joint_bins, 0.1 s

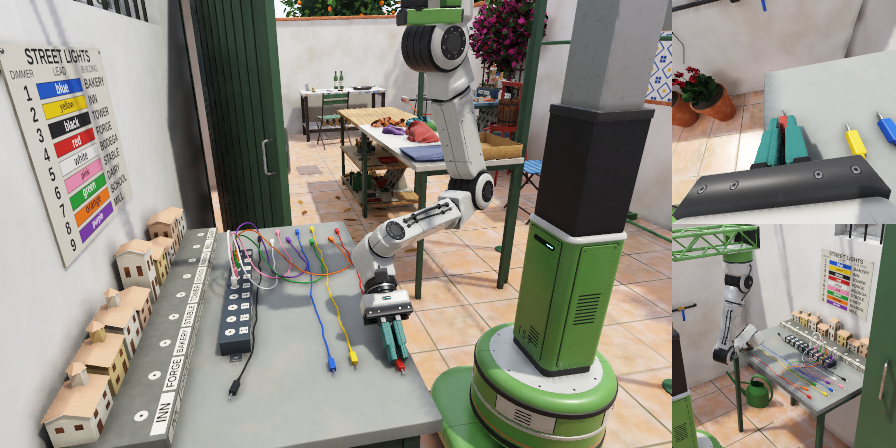R joints -20 -27 -17 117 43 -65 111, 487 305 19, -4 82 -57, 100 4 0, 11. Torso joints 591. Base. Camera 681 929 562, -12 -92 -38, -99 15 -3

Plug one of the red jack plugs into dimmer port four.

128 124 126 141 116 126 134 0 128 128 128 128
